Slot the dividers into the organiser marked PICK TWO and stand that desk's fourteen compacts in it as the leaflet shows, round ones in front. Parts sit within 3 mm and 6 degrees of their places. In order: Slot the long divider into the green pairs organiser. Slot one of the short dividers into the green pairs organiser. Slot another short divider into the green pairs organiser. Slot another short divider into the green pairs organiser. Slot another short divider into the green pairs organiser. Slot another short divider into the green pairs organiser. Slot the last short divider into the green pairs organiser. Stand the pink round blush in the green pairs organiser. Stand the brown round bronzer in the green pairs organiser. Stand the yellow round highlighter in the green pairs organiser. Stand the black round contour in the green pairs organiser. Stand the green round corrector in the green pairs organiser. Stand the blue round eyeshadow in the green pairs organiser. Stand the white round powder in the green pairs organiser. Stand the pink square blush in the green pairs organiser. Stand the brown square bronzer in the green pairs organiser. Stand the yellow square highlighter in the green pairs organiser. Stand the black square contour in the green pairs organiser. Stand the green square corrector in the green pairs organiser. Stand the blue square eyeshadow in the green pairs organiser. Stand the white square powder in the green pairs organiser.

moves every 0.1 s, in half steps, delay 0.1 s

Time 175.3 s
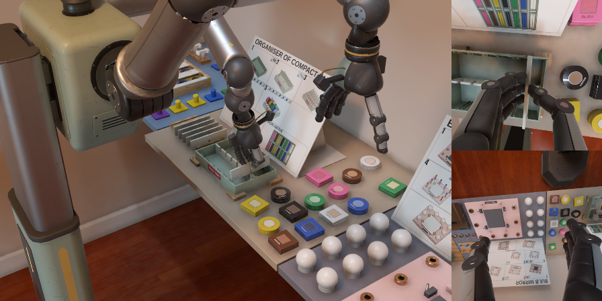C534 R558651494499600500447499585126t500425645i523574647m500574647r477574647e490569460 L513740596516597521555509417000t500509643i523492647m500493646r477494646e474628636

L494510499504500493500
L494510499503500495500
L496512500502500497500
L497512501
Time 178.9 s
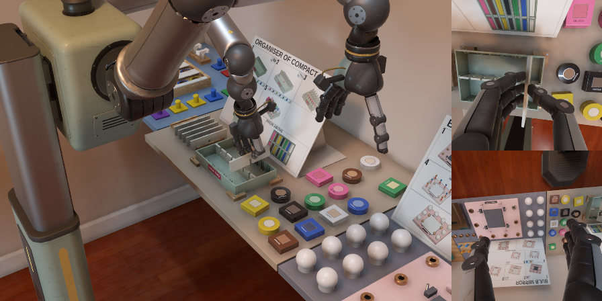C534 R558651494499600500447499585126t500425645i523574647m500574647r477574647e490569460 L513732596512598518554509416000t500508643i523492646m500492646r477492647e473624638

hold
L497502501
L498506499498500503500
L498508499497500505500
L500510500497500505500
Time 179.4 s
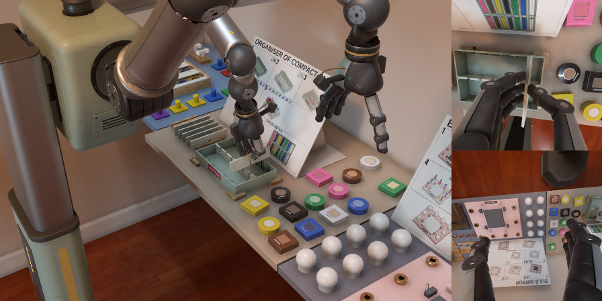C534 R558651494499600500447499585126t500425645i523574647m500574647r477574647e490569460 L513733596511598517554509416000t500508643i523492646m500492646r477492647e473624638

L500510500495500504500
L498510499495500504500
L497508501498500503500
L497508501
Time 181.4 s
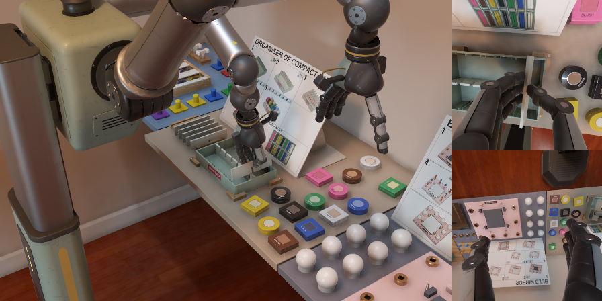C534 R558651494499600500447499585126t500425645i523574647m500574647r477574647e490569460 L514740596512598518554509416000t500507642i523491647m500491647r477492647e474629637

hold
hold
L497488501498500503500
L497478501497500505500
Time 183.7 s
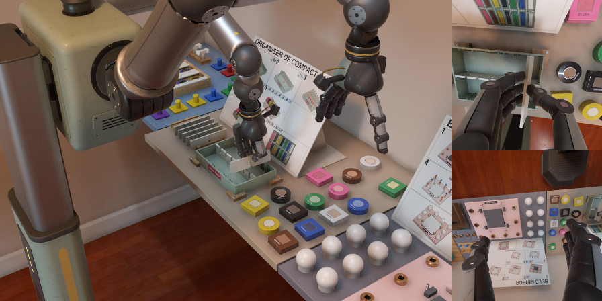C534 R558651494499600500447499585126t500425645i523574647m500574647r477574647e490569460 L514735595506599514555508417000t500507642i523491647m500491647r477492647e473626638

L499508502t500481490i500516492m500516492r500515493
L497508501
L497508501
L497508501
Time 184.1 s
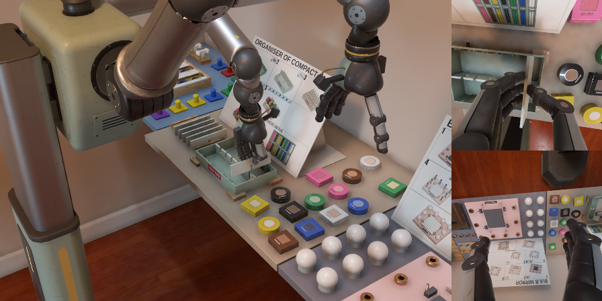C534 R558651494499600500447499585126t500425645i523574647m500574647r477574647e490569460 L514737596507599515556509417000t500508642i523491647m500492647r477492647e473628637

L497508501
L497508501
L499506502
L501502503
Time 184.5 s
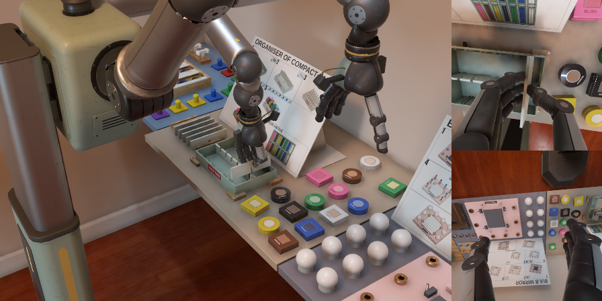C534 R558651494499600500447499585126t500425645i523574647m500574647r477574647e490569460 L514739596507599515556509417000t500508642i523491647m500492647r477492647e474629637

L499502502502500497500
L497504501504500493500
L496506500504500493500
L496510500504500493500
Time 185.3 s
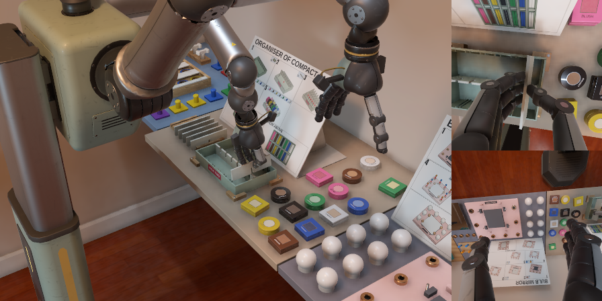C534 R558651494499600500447499585126t500425645i523574647m500574647r477574647e490569460 L514740596512598518556509418000t500508642i523491646m500492647r477492647e474629636

hold
hold
hold
L499486502498500503500
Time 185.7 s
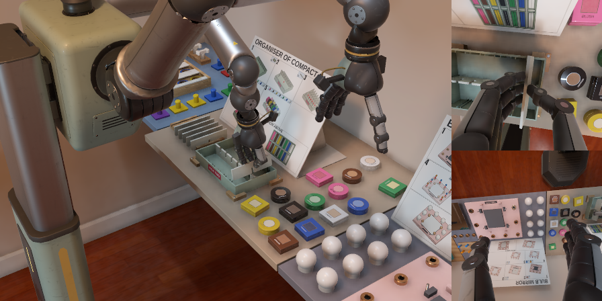C534 R558651494499600500447499585126t500425645i523574647m500574647r477574647e490569460 L514740596512598518556509418000t500508642i523491646m500492647r477492647e474629636

L499470502494500506500
L497466501495500504500
L494474499498500503500
L497482498
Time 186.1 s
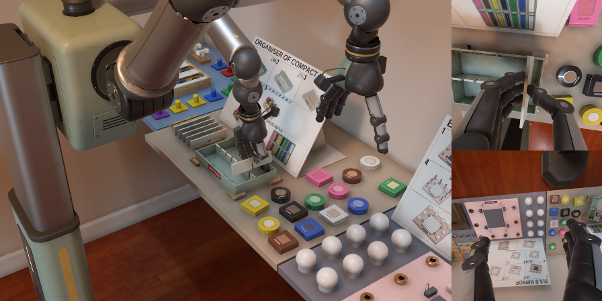C534 R558651494499600500447499585126t500425645i523574647m500574647r477574647e490569460 L514735596509598515556508417000t500508642i523491646m500492647r477492647e473627638

L497490498499500502500
L496494500
hold
hold
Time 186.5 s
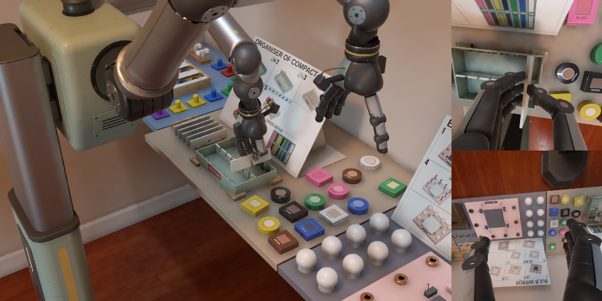C534 R558651494499600500447499585126t500425645i523574647m500574647r477574647e490569460 L514733596507599515556508417000t500508642i523491646m500492647r477492647e473625638

hold
hold
L497500501
L497506501
L497510501r500516492
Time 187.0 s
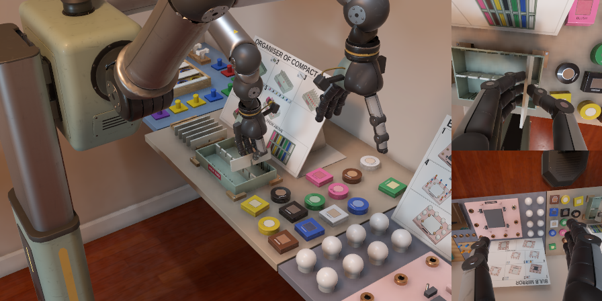C534 R558651494499600500447499585126t500425645i523574647m500574647r477574647e490569460 L514733596507599515556508417000t500508642i523491646m500492647r477492647e473625638

L497510501
L497508501500498500500
L497510501
L497510501
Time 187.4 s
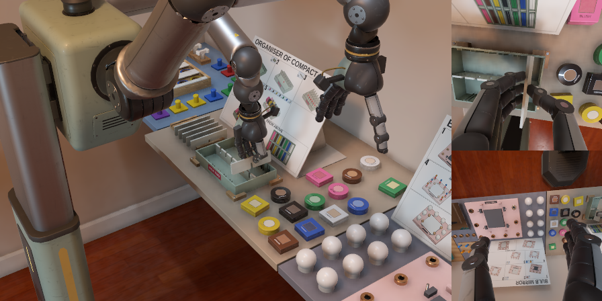C534 R558651494499600500447499585126t500425645i523574647m500574647r477574647e490569460 L514736596507599515556509418000t500508642i523491646m500492647r477492647e473627638

L497508501
L497508501
L497508501
L497508501
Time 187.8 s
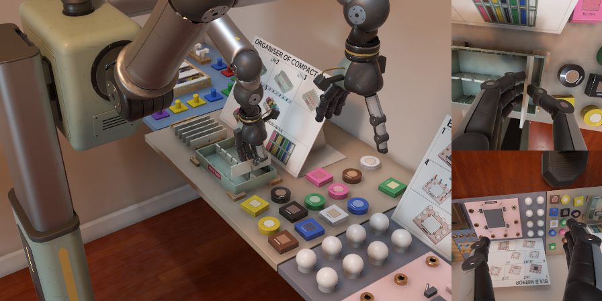C534 R558651494499600500447499585126t500425645i523574647m500574647r477574647e490569460 L514738596507599515556509418000t500508642i523491646m500492647r477492647e473629637

L497506501
L499506502
L501504503501500498500
L501504503502500497500
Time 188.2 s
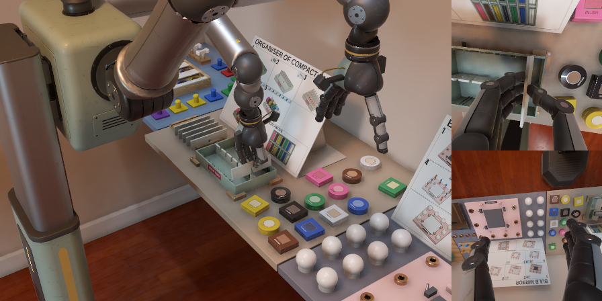C534 R558651494499600500447499585126t500425645i523574647m500574647r477574647e490569460 L514740596507599515556509418000t500508642i523491646m500492647r477492647e474630637

L499506502503500495500
L499508502504500493500
L497510501504500493500t500482491
L496514500504500493500
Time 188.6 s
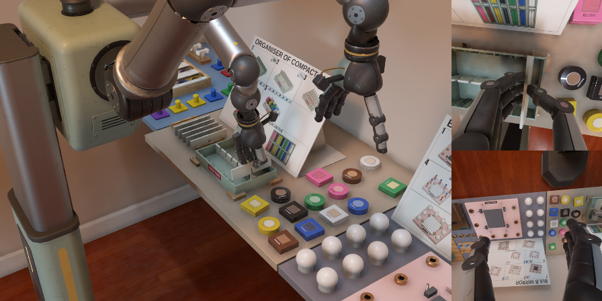C534 R558651494499600500447499585126t500425645i523574647m500574647r477574647e490569460 L514740596511598518557508418000t500507642i523491646m500492646r477492647e474630636

L501500503500500500500
Lt500479489i500515494m500515494r500514494
hold
hold
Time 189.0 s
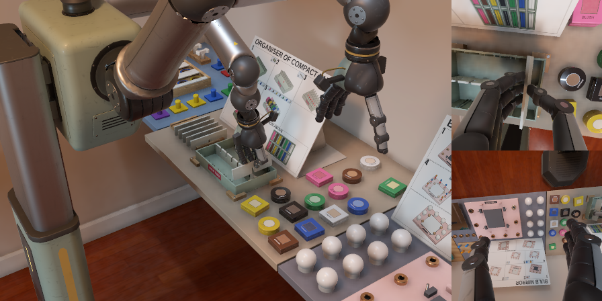C534 R558651494499600500447499585126t500425645i523574647m500574647r477574647e490569460 L515740596511598518557509418000t500507642i523491647m500491647r477492647e474630636

hold
Li500516492m500516492r500516492
L499494502
L501478503498500503500
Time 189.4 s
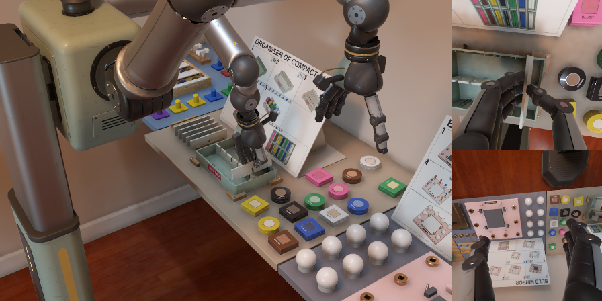C534 R558651494499600500447499585126t500425645i523574647m500574647r477574647e490569460 L515740596512598518557509418000t500507642i523491647m500491647r477492647e474630636

L498468503496500507500
L496470502496500507500
L493480500
L496488500
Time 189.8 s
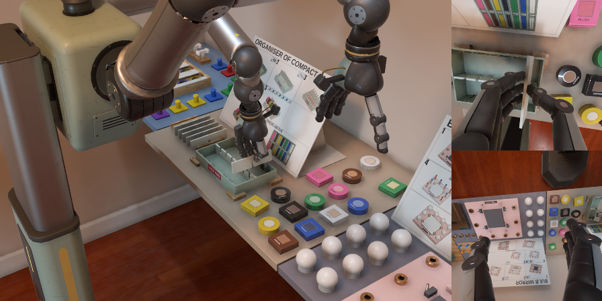C534 R558651494499600500447499585126t500425645i523574647m500574647r477574647e490569460 L515734596508598516556509418000t500507642i523491647m500491647r477492647e473627637

L496494500
L496496500
hold
L497496501
hold
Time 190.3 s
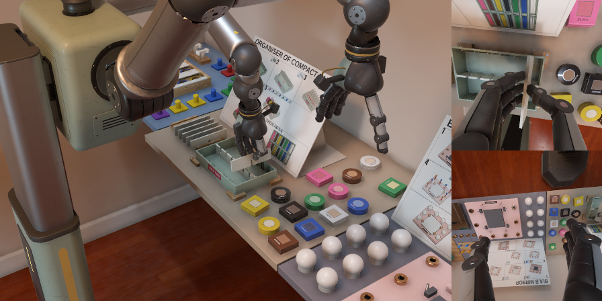C534 R558651494499600500447499585126t500425645i523574647m500574647r477574647e490569460 L514733596507598516556509418000t500507642i523491647m500491647r477492647e473626638

hold
hold
L497502501
L497506501
L497510501
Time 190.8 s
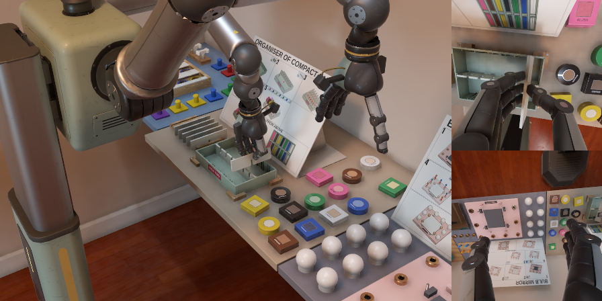C534 R558651494499600500447499585126t500425645i523574647m500574647r477574647e490569460 L514733596507598516556509418000t500507642i523491647m500491647r477492647e473626638

L497510501
L497510501
L497508501
L497508498
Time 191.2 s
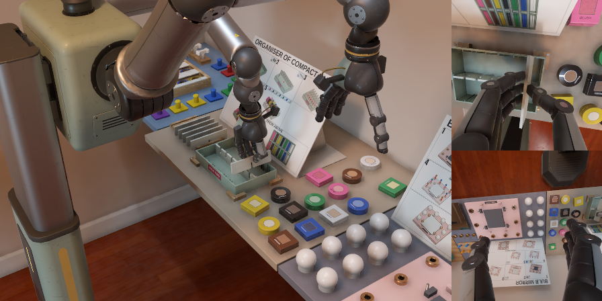C534 R558651494499600500447499585126t500425645i523574647m500574647r477574647e490569460 L514736596507598516556509418000t500507642i523491647m500491647r477492647e473627637

L497508498
L497508501
L497508501
L497508501
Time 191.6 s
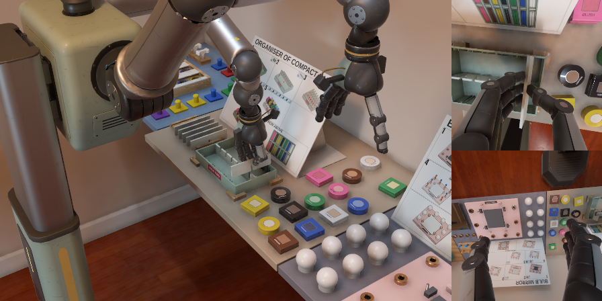C534 R558651494499600500447499585126t500425645i523574647m500574647r477574647e490569460 L514738596507598516556509418000t500507642i523491647m500491647r477492647e474629637

L499508502501500498500
L501506503
L501504503
L500504504502498497500
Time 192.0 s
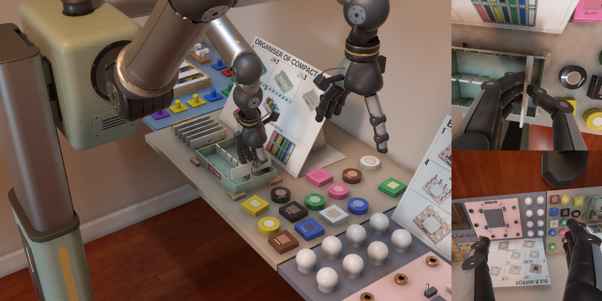C534 R558651494499600500447499585126t500425645i523574647m500574647r477574647e490569460 L514740596508598516556509418000t500507642i523491647m500491647r477492647e474630636

L500506504504500493500
L499510502504500493500
L499512502504500493500
L499498502500500500500
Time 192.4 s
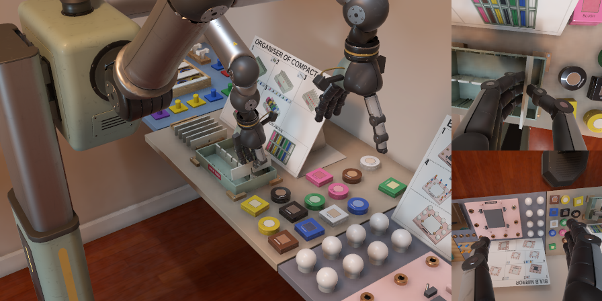C534 R558651494499600500447499585126t500425645i523574647m500574647r477574647e490569460 L514740596512598519557509418000t500507642i523491647m500491647r477492647e474630636

L499498502
hold
hold
hold
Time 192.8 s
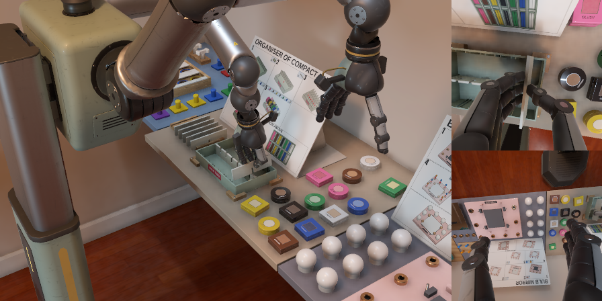C534 R559651494499600500447499585126t500425645i523574647m500574647r477574647e490569460 L514740596511598519557509418000t500507642i523491647m500491647r477492647e474630636

hold
L497498501
L497486501498500503500
L497472501496500507500
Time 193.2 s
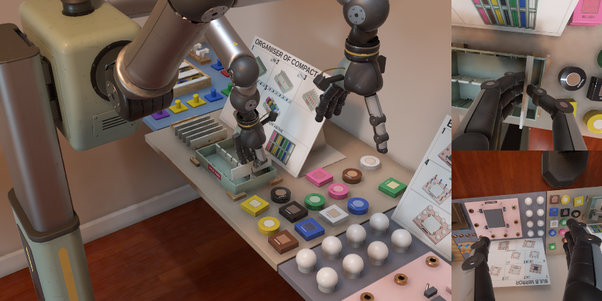C534 R558651494499600500447499585126t500425645i523574647m500574647r477574647e490569460 L514740596511598519557509418000t500507642i523491647m500491647r477492647e474630636

L497468501494500506500
L496472500495500504500
L496480500
L496488500
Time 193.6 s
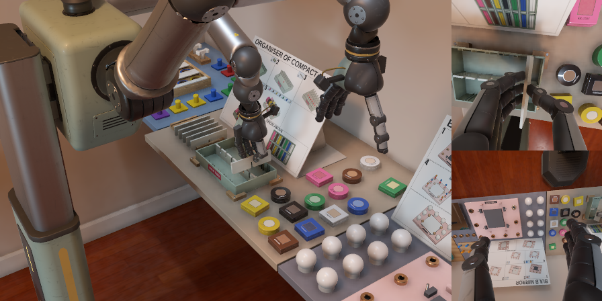C534 R558651494499600500447499585126t500425645i523574647m500574647r477574647e490569460 L514734596507599515557508418000t500507642i523491647m500491647r477492647e473627638

L497494501
L497496501
hold
hold
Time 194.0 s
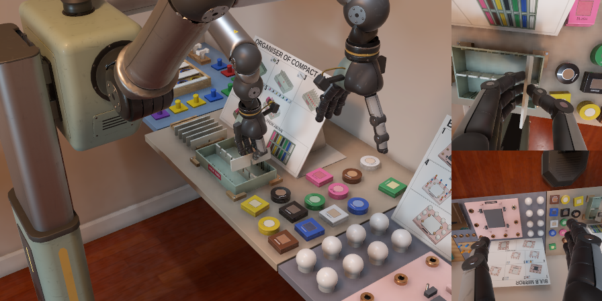C534 R558651494499600500447499585126t500425645i523574647m500574647r477574647e490569460 L514733596507599515557509418000t500507642i523491647m500491647r477492647e473626638

hold
L497500501502500504500
L498504499505500508500
L498512496509502512500e517498447
L498516499514502516500e520496430
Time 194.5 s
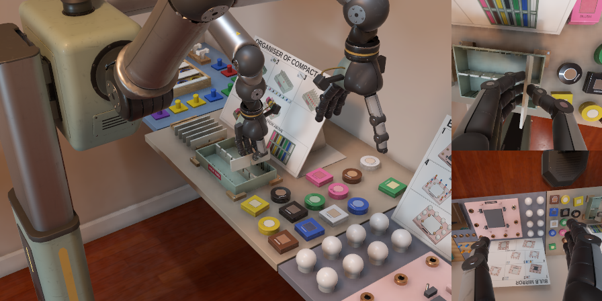C534 R558651494499600500447500585126t500425645i523574647m500574647r477574647e490569460 L514734595503598517556513418000t500507642i523491647m500491647r477492647e474626636

L498514499512502515500e517504435
L497510498508502510500
L497506501506500506500
L496502502502500504500
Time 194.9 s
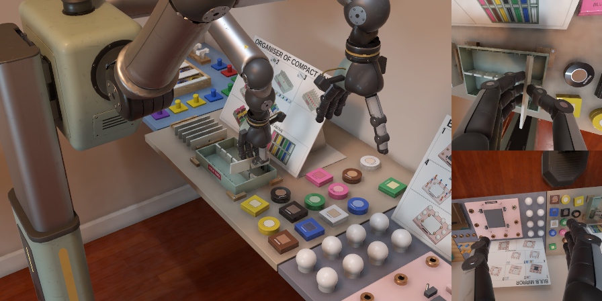C534 R558651494499600500447499585126t500425645i523574647m500574647r477574647e490569460 L514737595494597525553525419000t500507642i523491647m500491647r477492647e477626624

L496500502502500501500
hold
hold
hold
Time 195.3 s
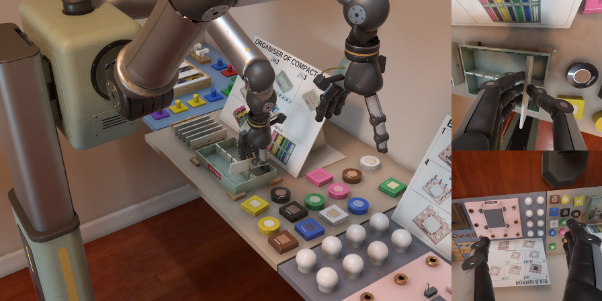C534 R558651494499600500447500584126t500425645i523574647m500574647r477574647e490569460 L514737596493596527553526419000t500507642i523491647m500491647r477492647e477627622

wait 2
L497500501
L499504502
L499508502498500499500
L497508501
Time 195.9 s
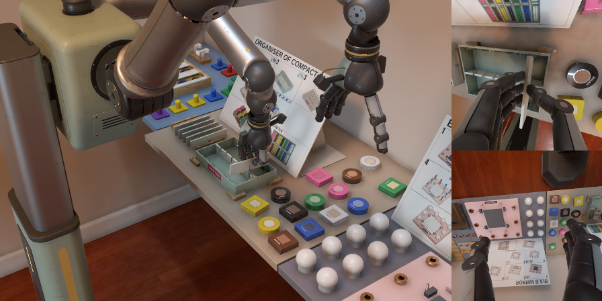C534 R558651494499600500447499585126t500425645i523574647m500574647r477574647e490569460 L514738596493596527553526419000t500507642i523491647m500491647r477492647e478627622

L497508501
L497506501
L497506501
L497504501
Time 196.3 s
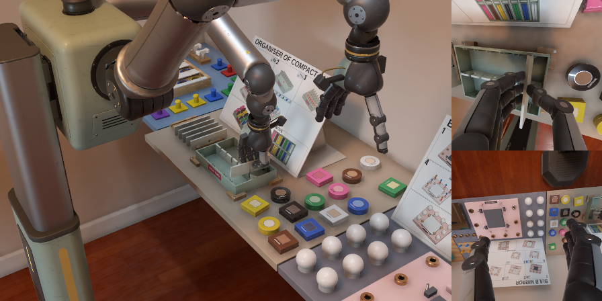C534 R558651494499600500447499585126t500425645i523574647m500574647r477574647e490569460 L514740596493596526553525419000t500507642i523491647m500491647r477492647e478629622

L497502501
L499500502
L501500503
hold
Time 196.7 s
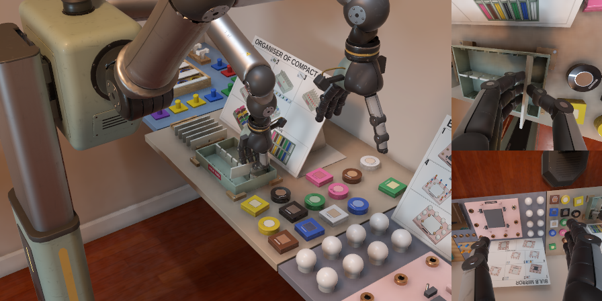C534 R558651494499600500447499585126t500425645i523574647m500574647r477574647e490569460 L514741596493596526553525419000t500507642i523491647m500491647r477492647e478629622

hold
L500498504
hold
hold
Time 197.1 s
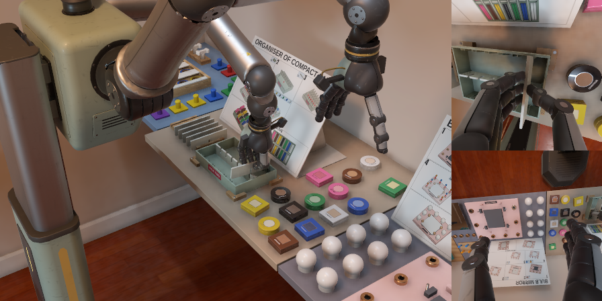C534 R558651494499600500447499585126t500425645i523574647m500574647r477574647e490569460 L514741596493596526553526419000t500507642i523491647m500491647r477492647e478629622

L497498501
hold
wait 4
L496500502501500498500
L496500502502500497500
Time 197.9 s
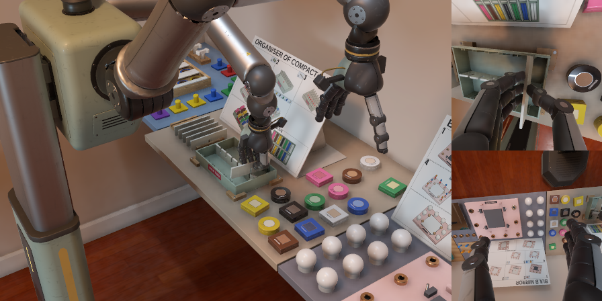C534 R558651494499600500447499585126t500425645i523574647m500574647r477574647e490569460 L514741596493596526553525419000t500507642i523491647m500491647r477492647e478629622

L496502502503500495500
L496502502504500493500
L497502501504500493500
L497502501504500493500
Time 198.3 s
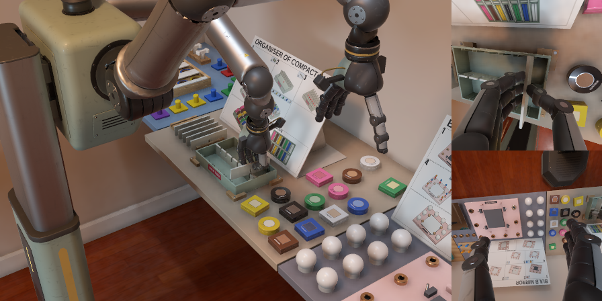C534 R558651494499600500447499585126t500425645i523574647m500574647r477574647e490569460 L514741596496596528554525419000t500507642i523491647m500491647r477492647e478629622

L497506501504500493500
L497508501504500493500
L497508501503500495500
L497508501502500497500
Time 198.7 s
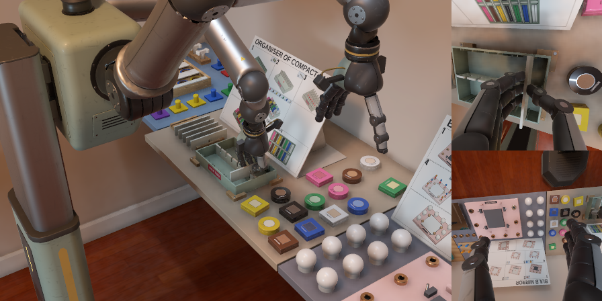C534 R558651494499600500447499585126t500425645i523574647m500574647r477574647e490569460 L514742596501595531555525420000t500507642i523491647m500491647r477492647e478630621

L497508501m500515494
L497510501
L497510501
L497510501
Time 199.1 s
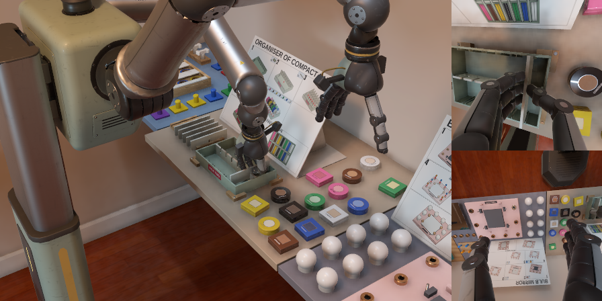C534 R558651494499600500447499585126t500425645i523574647m500574647r477574647e490569460 L514745596502595532555525420000t500507642i523491647m500491647r477492647e478631620

L497508501
L497508501
L497508501
L497508501
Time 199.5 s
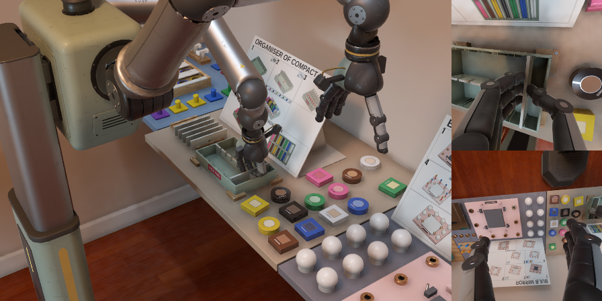C534 R558651494499600500447499585126t500425645i523574647m500574647r477574647e490569460 L514747596502595532555525420000t500507642i523491647m500491647r477492647e478633620

L497510501
L497498501
hold
hold
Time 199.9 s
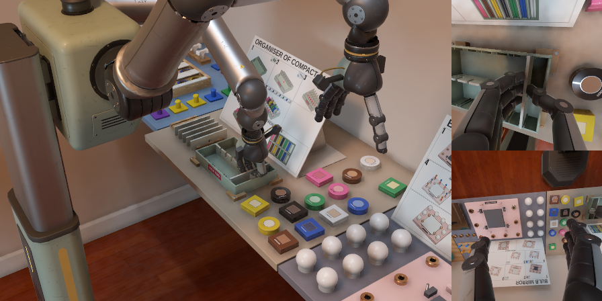C534 R558651494499600500447499585126t500425645i523574647m500574647r477574647e490569460 L514747595502595531555525420000t500507642i523491647m500491647r477491647e478633620

hold
hold
hold
L496500502495500497500t500485492i500512495m500512495r500512495
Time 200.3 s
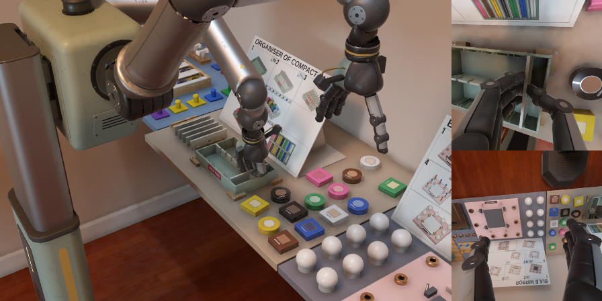C534 R558651494499600500447499585126t500425645i523574647m500574647r477574647e490569460 L514747596502595532555525420000t500507642i523491647m500491647r477491647e478633620

L496500502492500495500t500495497i500504498m500504498r500504498
L496498502494500494500t500501500i500499500m500499500r500499500
hold
Lt500501500i500499500m500499500
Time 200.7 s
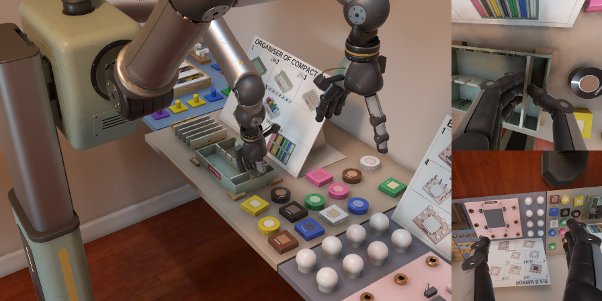C534 R558651494499600500447499585126t500425645i523574647m500574647r477574647e490569460 L513747596505596528556520419000t500508643i523490647m500490647r477490647e477632624

Lr500499500
Lt500502500i500498500m500498500r500498500
L497498501r500498499
Lt500503500
